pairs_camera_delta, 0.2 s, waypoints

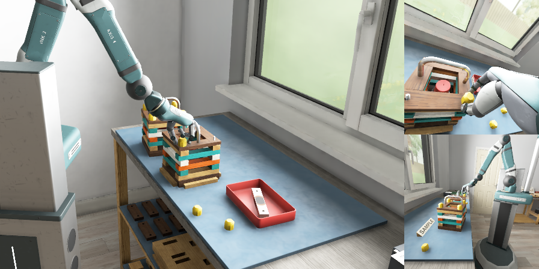R -62 19 1361, 3 80 60, 100 0 -6, 16, tips 13 24 125, 15 67 126, 7 44 74. Base. Camera 714, 3 -92 -38

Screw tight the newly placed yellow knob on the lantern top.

position x=+0 y=-1 z=+2 rotation rx=-17.1 ry=-20.3 rz=-11.1 grip=+3 thumb thumb_x=+1 thumb_y=+1 thumb_z=+0 index index_x=+0 index_y=-1 index_z=+0 | base forward=+0 left=+0 turn_left=+0.0
